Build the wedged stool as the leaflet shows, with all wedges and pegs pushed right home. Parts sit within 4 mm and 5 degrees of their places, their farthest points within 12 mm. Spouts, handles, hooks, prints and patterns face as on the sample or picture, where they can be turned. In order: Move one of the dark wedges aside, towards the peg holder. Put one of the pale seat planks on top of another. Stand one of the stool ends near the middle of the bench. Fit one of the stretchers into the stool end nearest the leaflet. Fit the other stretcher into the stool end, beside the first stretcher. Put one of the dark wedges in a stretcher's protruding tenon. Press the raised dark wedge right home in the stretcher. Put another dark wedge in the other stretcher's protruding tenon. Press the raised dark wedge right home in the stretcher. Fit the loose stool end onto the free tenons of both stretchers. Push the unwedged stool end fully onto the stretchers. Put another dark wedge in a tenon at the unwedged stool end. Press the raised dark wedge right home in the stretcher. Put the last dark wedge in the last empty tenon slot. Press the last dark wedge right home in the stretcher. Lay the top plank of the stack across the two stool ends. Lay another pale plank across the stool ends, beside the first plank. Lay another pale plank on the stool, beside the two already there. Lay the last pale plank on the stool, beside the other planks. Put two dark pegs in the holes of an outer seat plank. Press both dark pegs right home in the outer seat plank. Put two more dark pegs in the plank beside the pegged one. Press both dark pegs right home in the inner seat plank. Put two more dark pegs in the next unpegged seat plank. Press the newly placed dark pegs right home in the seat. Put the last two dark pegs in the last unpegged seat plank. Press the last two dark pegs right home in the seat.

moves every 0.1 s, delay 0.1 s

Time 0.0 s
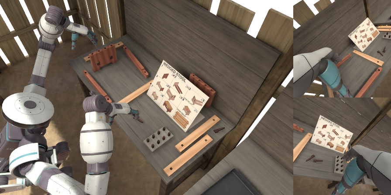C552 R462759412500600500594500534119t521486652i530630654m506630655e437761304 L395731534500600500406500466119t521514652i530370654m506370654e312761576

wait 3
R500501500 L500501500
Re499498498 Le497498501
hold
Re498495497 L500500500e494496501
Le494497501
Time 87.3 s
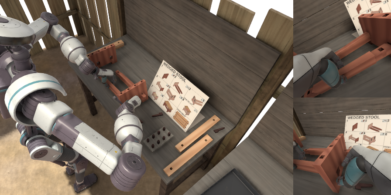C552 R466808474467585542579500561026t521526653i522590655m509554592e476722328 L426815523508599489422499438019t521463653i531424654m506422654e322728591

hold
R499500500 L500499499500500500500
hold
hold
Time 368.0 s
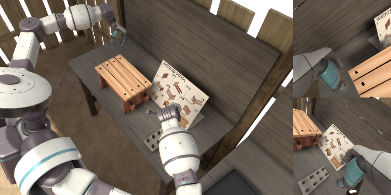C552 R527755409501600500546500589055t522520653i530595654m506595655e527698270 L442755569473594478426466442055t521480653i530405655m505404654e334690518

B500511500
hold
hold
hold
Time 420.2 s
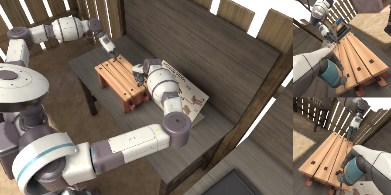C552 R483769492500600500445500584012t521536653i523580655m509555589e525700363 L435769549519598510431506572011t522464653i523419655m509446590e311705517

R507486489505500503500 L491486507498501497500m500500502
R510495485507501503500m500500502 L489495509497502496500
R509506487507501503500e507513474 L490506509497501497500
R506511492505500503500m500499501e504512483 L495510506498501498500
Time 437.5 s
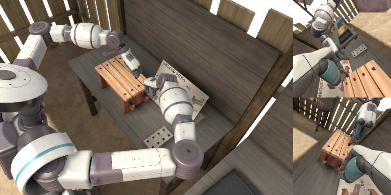C552 R501769466499600502445498584000t521545653i524571655m509555579e532701335 L477750491518597513431503572000t522455652i524428654m509444579e341700522

R490487550 L478503549e477502498
R490489548 L476509549e478503498
R491492544 L475511549500500500500e479503497
R493496537 L475511549e481503497
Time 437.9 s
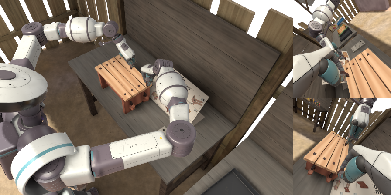C552 R496763487499600502445498584000t521545653i524571655m509555579e527699356 L468749512519597513431504572000t522455652i524428654m509444579e331701522

R495499527 L475510549e484503497
R497505515 L476512548e488504498
R499504507 L476510549500499500500e490502498
R500504502 L477511547e493503498
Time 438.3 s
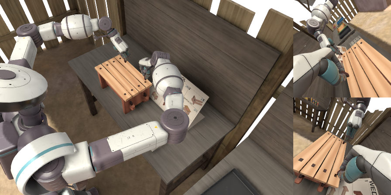C552 R494763500499600502445498584000t521545653i524571655m509555579e523699367 L457754533519597512431504572000t522455652i524428654m509444579e324702520

L477512545500500500500e496503499
L480514539
L485515530
L491512518
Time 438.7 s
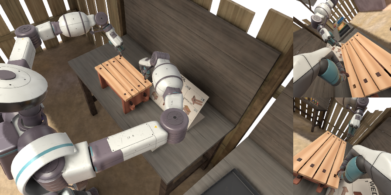C552 R493764500499600502445498584000t521545653i524571655m509555579e523700368 L448759552520597511431506572000t522455652i524428654m509444579e321704520

L496509508
L499505502
hold
hold
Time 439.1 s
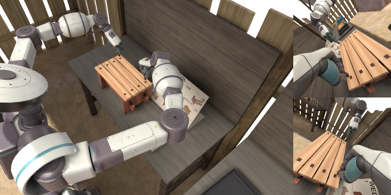C552 R494764500499600503445498584000t521545653i524571655m509555579e523700368 L445763557520597512431505572000t522455652i524428654m509444579e322705520

hold
hold
hold
R501502500 L501502501
R501505500 L502504501499500500500
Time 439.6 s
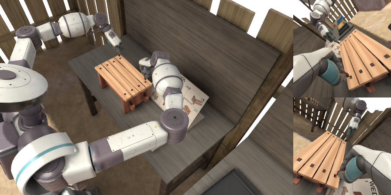C552 R494764500499600503445498584000t521545653i524571655m509555579e523700368 L445764557519597512431505572000t522455652i524428654m509444579e322705520

R500509500499500501500 L503508502498500501500
R500511501499501502500 L503511503498500501500
R501512501499501501500 L503512502498500501500
R501512500 L502512502498500501500
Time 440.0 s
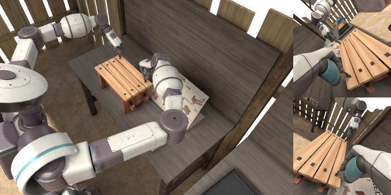C552 R494768500498600502446498584000t521545653i524571655m509555579e522702368 L446767558519598510431506572000t522455652i524428654m509444579e324707520

R500511500 L501511501
R500512500t502512496i502488496m500501500 L500512500t502490497i502510496
R500511499t501504499i501496499m500501500 L499510499t501497499i501503499
R500512500t500499500i500501500m500499500 L500508500t500501500i500499500
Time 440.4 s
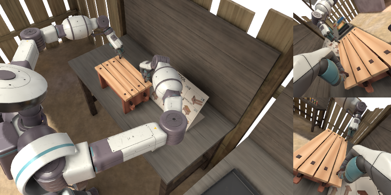C552 R494772500498600501446498584000t521544653i524571655m509556579e522705369 L447772558518598508431507572000t522455652i525428654m509444579e326709520

Rm500499500e499499501
Ri500501500 Lt500501500i499499500
Rt500499500
R499500499t500497500i499503500 L499500499t500503500i499497500
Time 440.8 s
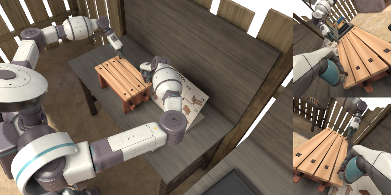C552 R494774500498600501446498584001t521542653i524573655m509555579e522705369 L447773558518598508431507572002t522457652i524426655m509444579e326709520

Rt500493500i498507500m500500502 L500499500t500506500i499494500m500501503
R500498500i499507500m500500505 Lm500502505
Rm500497507 L500499500m500503507
R500498500m500499508 L500498500t500502501m500500508
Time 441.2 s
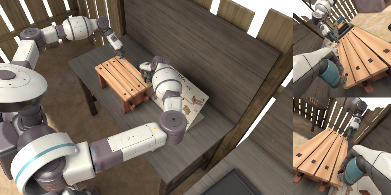C552 R494773500498600501446498584011t521536653i523580655m509554582e522705369 L447773558518598508431507572009t522463652i523421655m509446583e326709520

R500494500 L500494500
R500488500m500502505 L500489500m499498504
R501482498501500501500m500500503 L498482501m499500503e498491501
R503479495502500501500m500500503 L495479503500501499500m500500503e495490500
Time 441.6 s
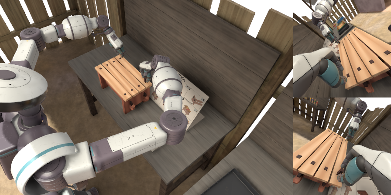C552 R494770500498600501446498584011t521535653i523581655m509554590e522704369 L447770558518598508431507572011t521464653i523420655m508445590e326709520

R508485490504499502500 L490485507499501496500
R510493486507499502500 L487495510498501495500
R508506487506499503500e508512477 L489506509498500495500
R506511492504499502500 L494511506499500496500
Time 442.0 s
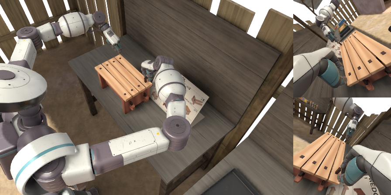C552 R497765496496600509446490583011t521535653i523581655m509554592e525704362 L442765561523597507432511573011t521464653i523420655m509446593e323707520

R503516497 L497516503
R500521500 L500518501500500501500
R500527501497500499500 L501520500501500502500
R501529502495500497500i500499500 L502521500503499503500
